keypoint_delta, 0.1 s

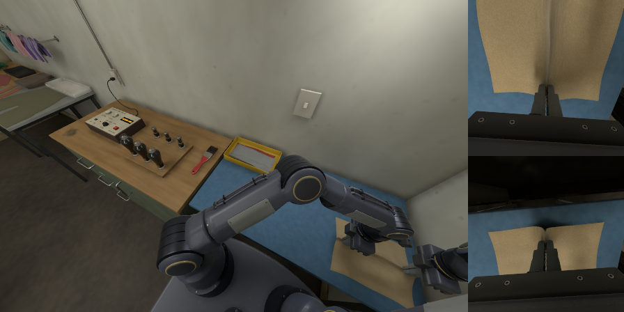R 597 662 53, 0 100 0, -47 0 -88, 2. L 426 661 145, 0 100 0, -47 0 -88, 2. Base. Camera 1539, 0 75 66, 100 0 0

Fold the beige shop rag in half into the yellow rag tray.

R501477500497500498501500505 L499475500503500505498500497 B500500500
